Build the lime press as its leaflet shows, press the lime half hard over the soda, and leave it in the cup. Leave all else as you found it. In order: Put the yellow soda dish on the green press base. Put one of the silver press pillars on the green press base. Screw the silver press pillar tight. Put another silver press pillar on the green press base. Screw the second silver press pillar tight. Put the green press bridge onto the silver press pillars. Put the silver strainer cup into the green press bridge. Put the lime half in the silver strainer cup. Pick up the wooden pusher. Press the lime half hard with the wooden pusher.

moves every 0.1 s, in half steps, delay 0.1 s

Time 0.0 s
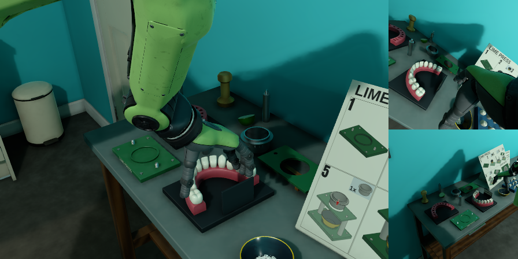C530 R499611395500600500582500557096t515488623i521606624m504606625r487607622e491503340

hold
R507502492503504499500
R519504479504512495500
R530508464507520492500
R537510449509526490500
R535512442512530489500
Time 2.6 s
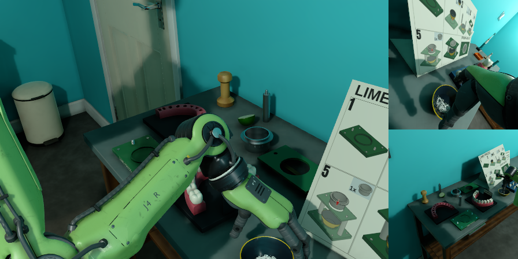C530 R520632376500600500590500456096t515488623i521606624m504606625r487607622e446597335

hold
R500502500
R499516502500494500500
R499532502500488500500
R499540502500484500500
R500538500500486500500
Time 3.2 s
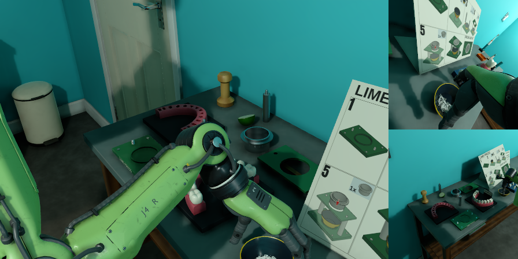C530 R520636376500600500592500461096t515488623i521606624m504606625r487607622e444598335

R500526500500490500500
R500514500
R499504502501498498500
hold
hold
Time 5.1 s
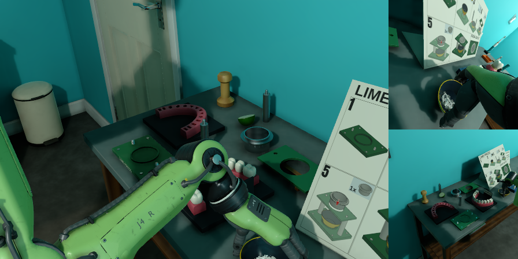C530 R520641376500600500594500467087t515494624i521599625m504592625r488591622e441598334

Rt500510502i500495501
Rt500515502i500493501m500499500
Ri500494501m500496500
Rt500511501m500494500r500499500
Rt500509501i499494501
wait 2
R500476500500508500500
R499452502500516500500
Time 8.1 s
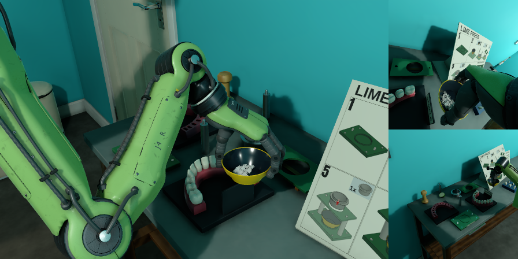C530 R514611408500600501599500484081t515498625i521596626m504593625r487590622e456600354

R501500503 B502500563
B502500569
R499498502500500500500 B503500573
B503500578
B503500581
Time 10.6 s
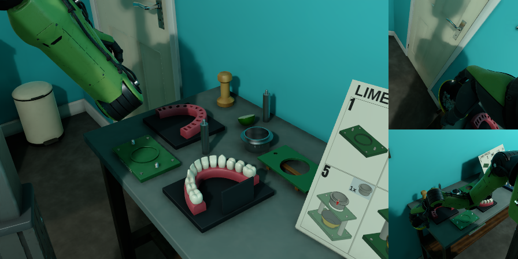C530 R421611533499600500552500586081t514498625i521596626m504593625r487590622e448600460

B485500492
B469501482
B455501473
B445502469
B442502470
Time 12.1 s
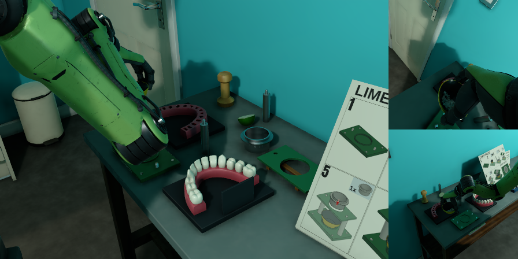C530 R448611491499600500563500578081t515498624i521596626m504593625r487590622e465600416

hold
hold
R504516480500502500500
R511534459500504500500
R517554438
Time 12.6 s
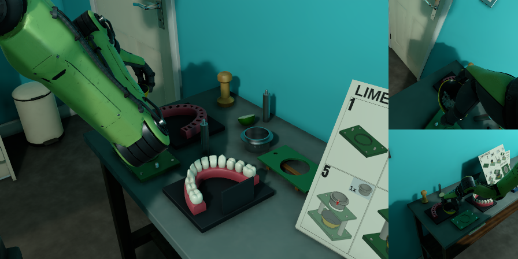C530 R449613489499600500564500577081t515498625i521596626m504593625r487590622e465600415

R520564428502500500500
R521572420502492500500
R520568424502486500500
R515554439500484502500
R509538459500486502500
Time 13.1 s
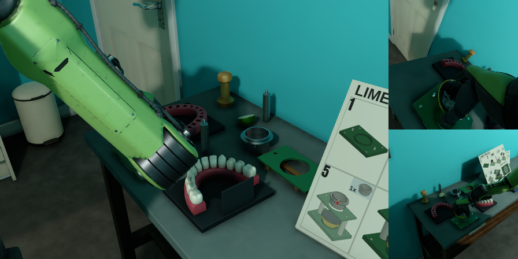C530 R454630471500600501559499581081t515498624i521596626m504593625r487590622e479594390

R504522478500490500500
R503510490500494500500
R500504496
hold
hold
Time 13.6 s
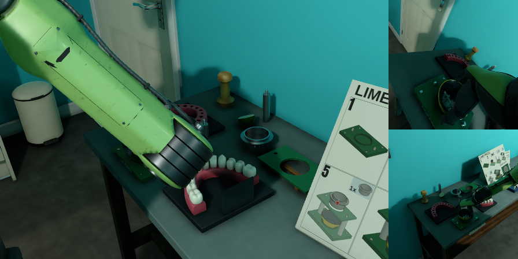C530 R455634466499600502554499584081t515498624i521596626m504593625r487590622e485588383

hold
hold
hold
hold
R500500500
R500502500500498500500
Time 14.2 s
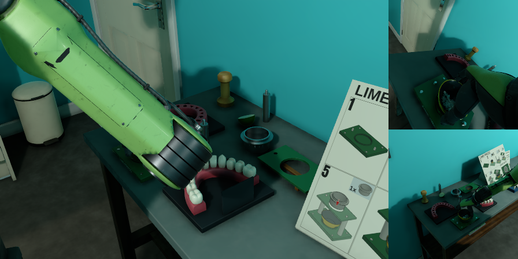C530 R455634466499600502554499584081t515498624i521596626m504593625r487590622e485588383

R500504500
R500506498500496500500
R500506498500496500500
R500506498500496500500
R500506500500496500500
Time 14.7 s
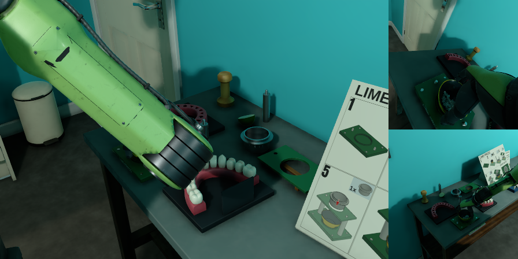C530 R455635466499600502551499586081t515498624i521596626m504593625r487590622e485588382

R500506500500496500500t501509501i499495501m501495500
R500506500500496500500
R498506498500496500500
R500506498500496500500
R500506500
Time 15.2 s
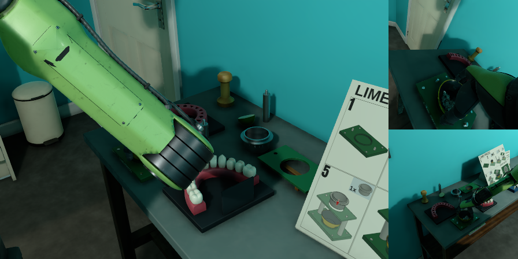C530 R455637466499600502548499588081t516498624i521596626m504593626r487589622e485587381

R500506500500498500500
R498502500500498500500
hold
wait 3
Rt499509502
R498500500
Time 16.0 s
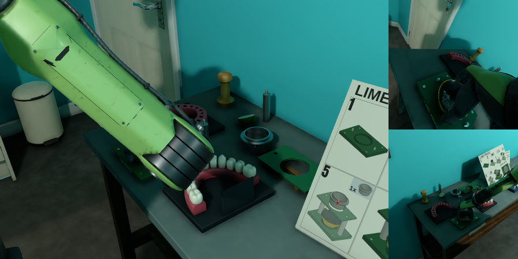C530 R455638466499600502547499588081t516498624i521596626m504593626r487589622e485587381

hold
hold
R500502500
hold
Rt500506501i500497501m500498500r500499500
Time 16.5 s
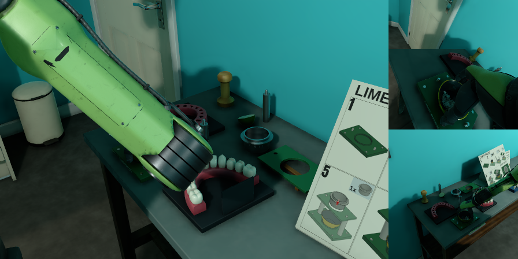C530 R455638466499600502547499588083t515497625i521596626m504593626r487589622e485588381

Rt500501500i500499500m500499500r500499500
Rt500499500i500501500m500501500r500501500
Rt500498500i500502500m500503500r500503500
Rt500497500m500504500r500505500
Rt500495499i500503500m500509500r500509500
Rt500495499i500507499m500511500r500514500
Rt500495499i500507498
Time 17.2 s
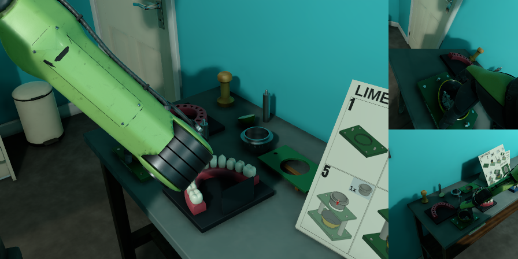C530 R455638466499600502547499588095t515490624i521601626m504600626r487597622e485588381

Rt500498499r500507500
Ri500501500
R500494500500502500500
R498478500500510500500
R498464502500518500500
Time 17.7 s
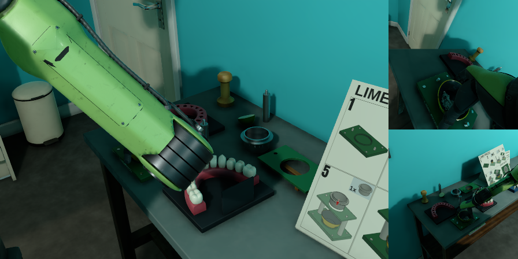C530 R455637466499600501548499588096t515488623i521606624m504606626r487607622e485587381

R498458502500522500500
R498464500500518500500
R498480500500510500500
R500494500
hold
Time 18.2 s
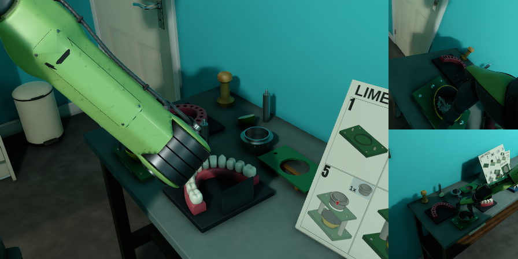C530 R455629466499600502560499580096t515488623i521606624m504606626r487607622e484589385

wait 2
Rm500498500
Ri498500500m500481498r500489501
Ri496500500m501451483r500464496
Ri495500499m502443459r502440471
Ri496500500m502461453r503447447
Rm501485467r503472451
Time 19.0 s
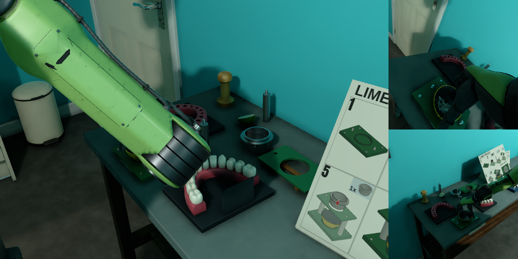C530 R455629466499600502559499580079t515488623i517605624m505559608r487568616e484589385

hold
Rm500499496
Rr500500497
Rt500506502i500494502
R500490502500508500500t500517502i500484502r500500499
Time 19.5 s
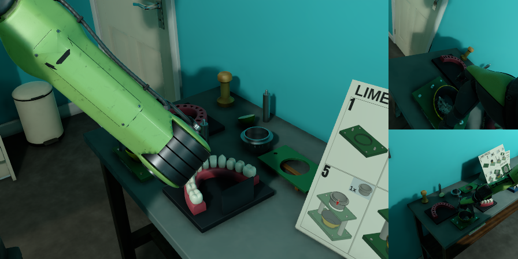C530 R455630466499600502559499580072t515488623i515606624m506544575r490540566e484589385

R500476504500516500500t500517501i500484501
R503462514500524500500i500489500
R508454525500532498500t500509499i500490499
R514454547498536498500t500514500i500488500
R522460568498536500500t500514500i500488500
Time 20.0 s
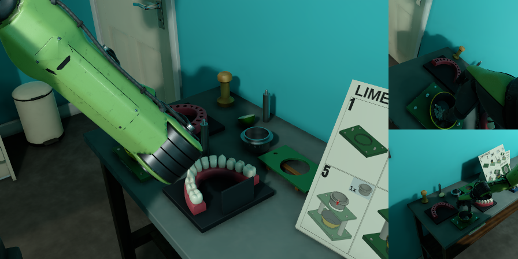C530 R456621470499600502574499567041t515508624i515584625m506544575r490540566e481593392

R529468588500530500500t500503500i500498500
R534476598500522500500t500505499i500495499m500500498r500500499
R536486601500512500500t500501500i499496500m500500499r500500501
R539494603t500503500m501500500r500500501
R544498601500502498500t500499500i500500501m500500501
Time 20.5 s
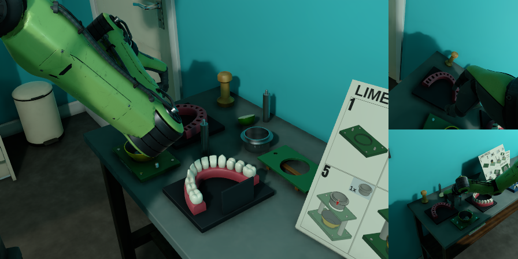C530 R463615494499600501586500551025t515519624i515574625m506544573r490540566e472595416

R550498598500502500500t501505499i501495499m500500499r500500499
R564500589502508500500t500499500i500498500m500500501r500500499
R577500578502514498500t500504500i500494499m500500499
R591500557502522498500t500499501i500501500m500500501
R601498538502530498500t500501500
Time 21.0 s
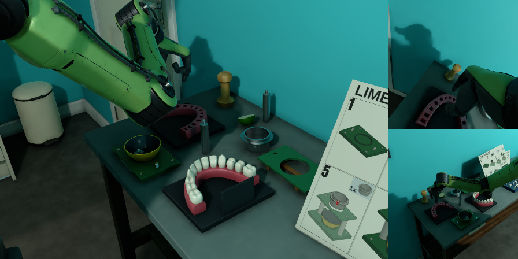C530 R479615517499600500590501544020t515521624i515570625m506543573r490540566e469589434

R602500518502534498500
R596500500500536498500
R587500487500538498500
R581498479502540498500
R574498474500540498500
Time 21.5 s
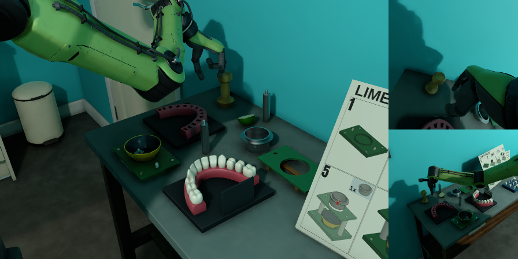C530 R503615519500600500599500513021t515522624i515572625m506543574r490540566e473580442

R570500470500538500500
R570500470500538498500
R574500468500538498500
R583498463500536500500
R589498461500534500500
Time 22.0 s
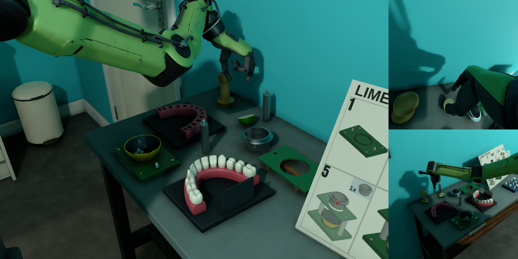C530 R522615512500600500598500479021t515522624i515572625m506543574r490540566e478573444

R579498465500524500500
R560500473500514500500
R537500483500506498500
R519498490
hold
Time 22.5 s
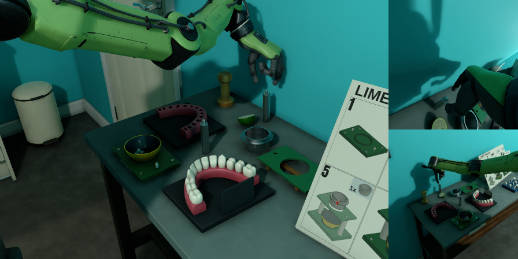C530 R538615505500600500593500463021t515522624i515572625m506543574r490540566e482565447

R500500498500500500500
hold
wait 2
R498514500500498500500
R498530500500496500500
R498544500500492500500
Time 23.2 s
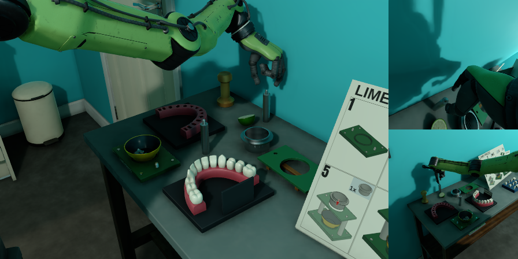C530 R538617505500600500593500464021t515522624i515572625m506543574r490540566e482565446

R500550500500490500500
R500544500500490500500
R500534500500492500500
R500520500500494500500
R498512500
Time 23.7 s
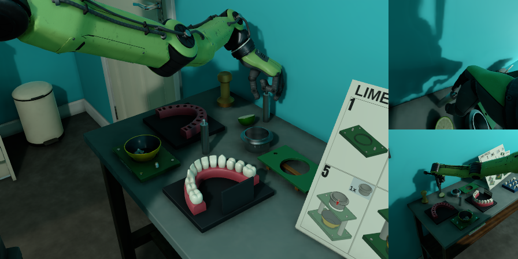C530 R538628505500600500596500471021t515522624i515572625m506543574r490540566e480568446

hold
hold
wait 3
R502496500
hold
hold
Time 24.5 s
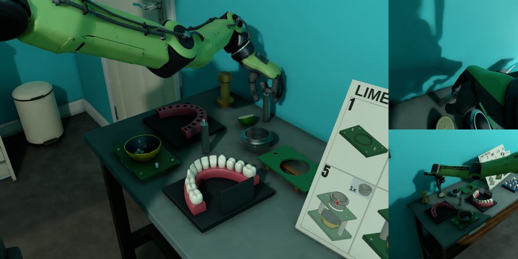C530 R538629505500600500596500472021t515522624i515572625m506543574r490540566e480569446

hold
Rt500504500i500497500
hold
Ri500497500
Rt500503500i500497500
Ri500497500
Rt500503500i500497500
Ri500497500
Rt500503500i500496500
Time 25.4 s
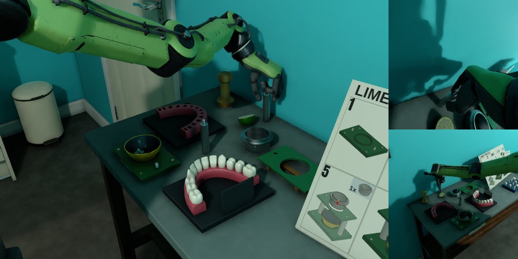C530 R538628505500600500596500472013t515527624i516567625m506543574r490540566e480569446

hold
Rt500503500i500496500
Rt500503500i500496500
Rt500500501i500496500
Rt500502499i500497499
Rt501508498i501493498m500500498r500500498
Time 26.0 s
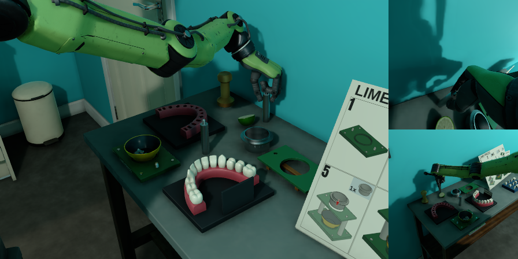C530 R538628505500600500596500472008t515529625i516562626m506543574r490540566e480569446

Rt501514496i502489496m500500497r500500497
Ri502488496m500500497r500500497
Rt501514496i502487496m500500497r500500497
Rm500500497r500500497
Rm500500497
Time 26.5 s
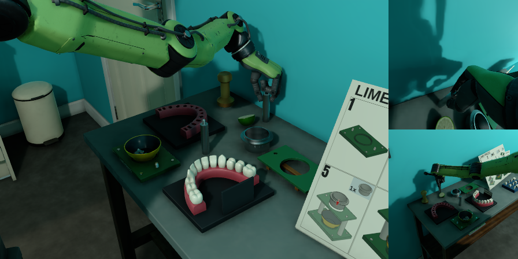C530 R538628505500600500596500472006t515531624i516561625m506544570r490540562e480569446

Rm500500497r500501497
hold
R500488502500502500500m500500497r500501497
R498466502500508500500
R486442505500512498500m500500497r500501498
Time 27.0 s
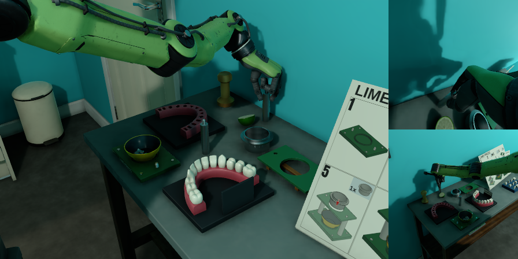C530 R538627505500600500596500471006t515531624i516561625m507544566r490541558e480568446

R465426511500510498500
R439426519500502500500
R420438527498490500500m500501498r500501499
R410456530498478500500
R410468530498468500500
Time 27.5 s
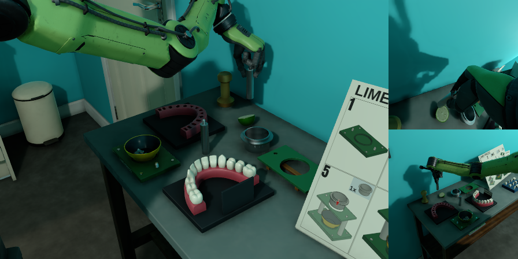C530 R525610509501600500596499471006t515531624i516561625m507544563r490543556e481569445

R416476529500464500500
R422484527500462500500
R428490524500462500500
R432492526500462502500
R434494526498462502500
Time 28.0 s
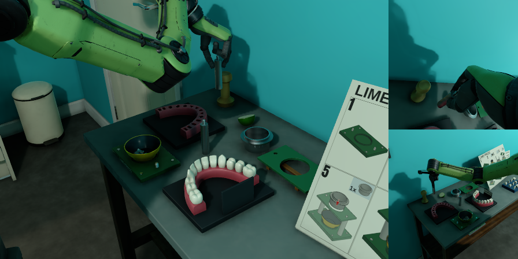C530 R505605516501600500600499503007t515531624i516561625m507545562r490543555e477576443

R436494525500462500500
R436496523500462500500
R438498521500464500500
R443498519500468500500
R453498516500474500500
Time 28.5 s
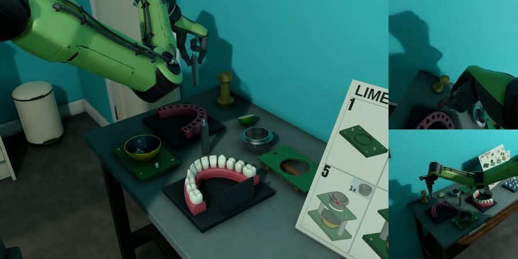C530 R489604521501600500593499536007t515531624i516561625m507545562r490543555e472580442

R469498513500482500500
R485500507
hold
hold
hold
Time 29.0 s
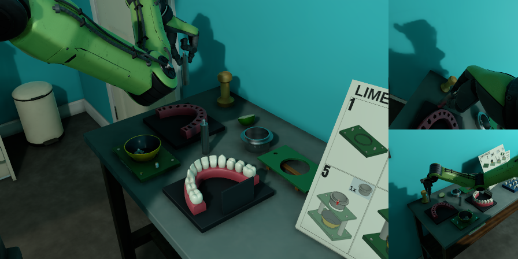C530 R483604523501600500589499546007t515531624i516561625m507545562r490543555e469582442

hold
hold
R498500500
hold
R498500500500500500500
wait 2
B497500496
B487500485
B473501468
R503494492 B459502451
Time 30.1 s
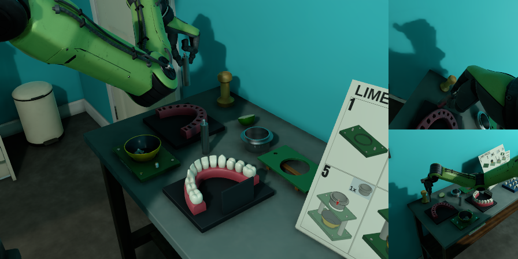C530 R485605521501600499590500545007t515531624i516561625m507545562r490543555e470582440

R506492487 B448503438
B440504431
B437504428
R496498499 B437504429
B442504434
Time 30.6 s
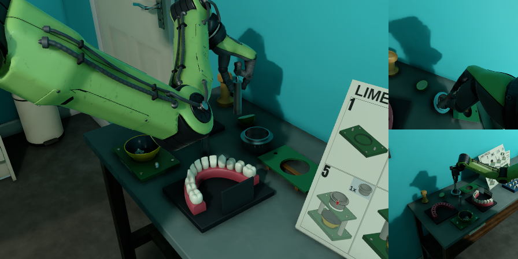C530 R520605469501600499597499524007t515531624i516561625m507545562r490543555e487582394

B450503442
R499500503 B461502456
B475501472
R497502508 B489501488
R498502508
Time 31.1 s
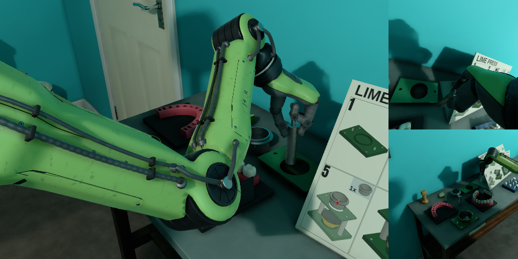C530 R539604418501600500600499505007t515531624i516561625m507545562r490543555e493582351

R499502507
hold
hold
hold
hold
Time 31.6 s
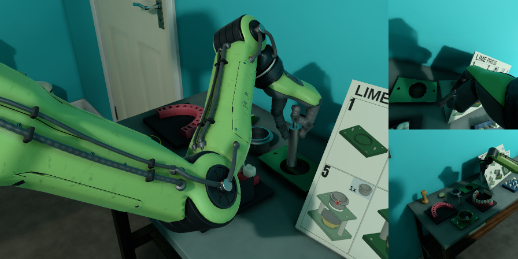C530 R539604419500600500600500505007t515531624i516561625m507545562r490543555e493582351

hold
R482500508500492500500
R461498517500482500500t502513496
R439498527500472500500
R429498533500466500500
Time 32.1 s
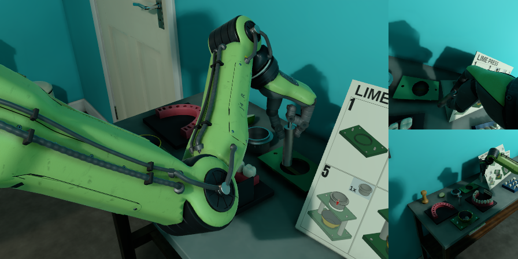C530 R535604420501600500599500511006t515531624i516561625m507545562r490543555e492584351

R422500536500462500500
R420500537500460500500
R418500538500458500500
R418500538500460500500
R418500538500460500500
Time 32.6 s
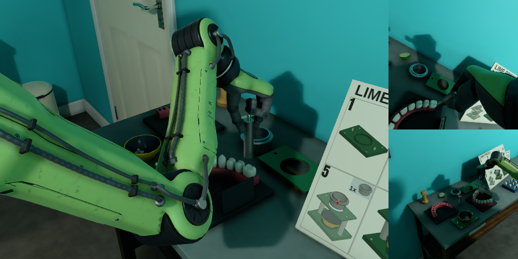C530 R516604429501600500590499543006t516532624i516561625m507545562r490543555e483590353

R417500539500460500500
R417500539500460500500
R415500540501460502500
R412504540501460502500
R410508541501460502500
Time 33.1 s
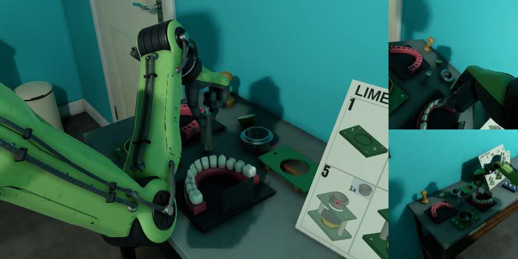C530 R495605439501600500569499573006t516532624i516561625m507545562r490543555e470596359

R410514541500460500500
R413524541500460500500
R417540539501464502500
R423556534501468502500
R448558522501478502500
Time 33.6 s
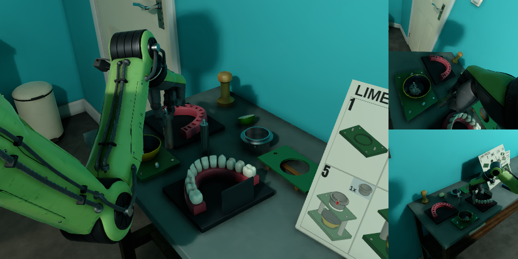C530 R473610449501600500539499592006t516532624i516561625m507545562r490543555e454599364

R474550510
R490530503502496499500
R497516502
hold
hold
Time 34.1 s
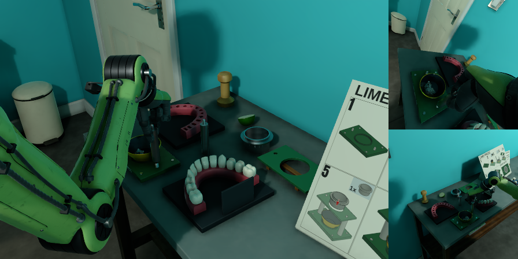C530 R466620452501600501529499596006t516532624i516561625m507545562r490543555e448601362

R497500499
hold
hold
R500498500500500500500
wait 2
R500500500
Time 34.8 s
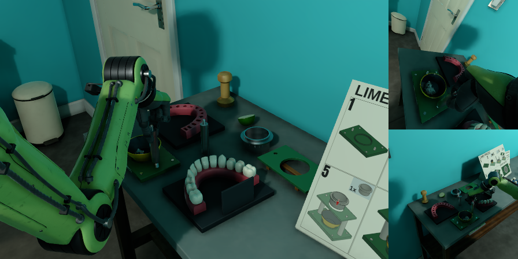C530 R466621452501600501529499596006t516532624i516561625m507545562r490543555e448602362

R500504500
R500508500
R501510497
R501510497
R500510500
R498510501
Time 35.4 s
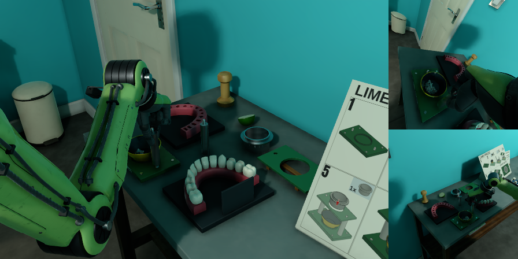C530 R466623452501600501529499596006t516532624i516561625m507545562r490543555e448602361

R498508501
R500506500
hold
hold
Rt501508498i501493498m500500501r500500501
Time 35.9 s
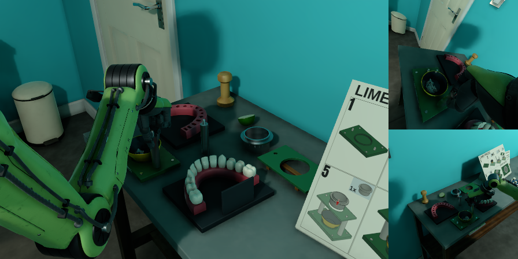C530 R466624452501600501529499596007t516531624i516560625m507545562r490543555e448602361

Rt500496500i500504500m500500502r500499502
Rt498495500i501505500m500500503r500499503
Rt494497500i506503500
Rt489502500i510499500m500500502r500500502
Rt487506500i512494500m500499502
Rt491507500i508493500r500500501
